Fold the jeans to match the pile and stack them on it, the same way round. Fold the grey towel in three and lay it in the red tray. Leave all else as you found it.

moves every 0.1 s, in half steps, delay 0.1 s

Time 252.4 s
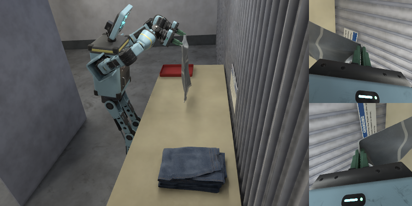C533 R535640648585550484451586509003e441634601 L546640705585550483549413491004e480632787

hold
hold
hold
hold
hold
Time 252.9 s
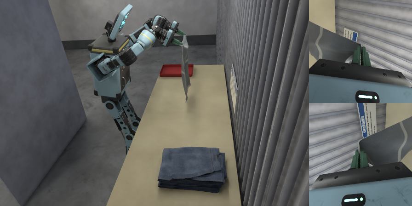C533 R535640648585550484451586509003e441634601 L546640705585550483549413491004e480632787

hold
hold
hold
hold
hold
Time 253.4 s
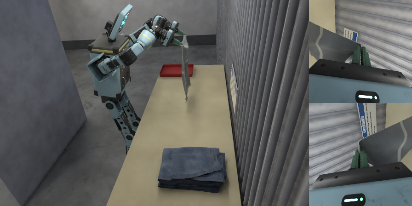C533 R535640648585550484451586509003e441634601 L546640705585550483549413491004e480632787

hold
hold
hold
hold
hold
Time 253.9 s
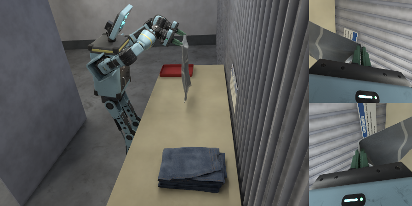C533 R535640648585550484451586509003e441634601 L546640705585550483549413491004e480632787

hold
R506504499 L506504501
R514508499 L512508501
R522514498 L522512502
R526514497e507504507 L526514501502500498500
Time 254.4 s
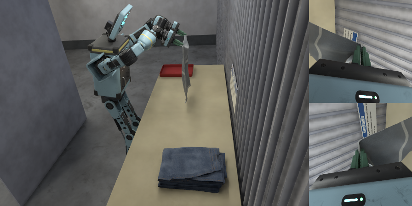C533 R537642648585550484451586509003e442636602 L548642705585550483549413491004e481633786

R528514495500500498500e509504509 L528516501
R528514497e509506509 L528516501500500498500
R528518497 L530518503
R528516497 L530516503
R528518497 L528516503
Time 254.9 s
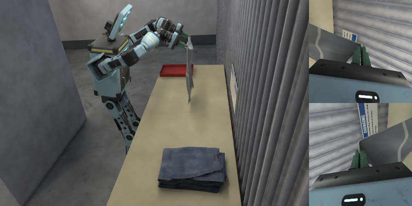C533 R544646647585550484451587510003e444637604 L556646705585549483548413491004e482636785

R528516497498500498500 L528516501
R528514497 L528516501500500498500
R528516495500500498500 L528516501
R528516497 L528516503
R528516497 L528516503
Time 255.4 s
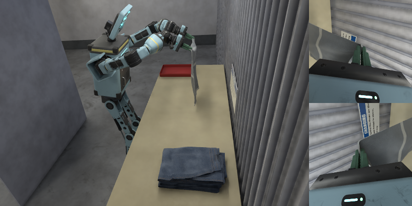C533 R553651646586549483452587509003e448641607 L565651706586549483548413491004e484640783

R526514497 L528516501
R526516497498500498500 L528516501500500498500
R528516497 L528518503e503506494
R528516497 L528516503
R528514497500500498500 L528514503
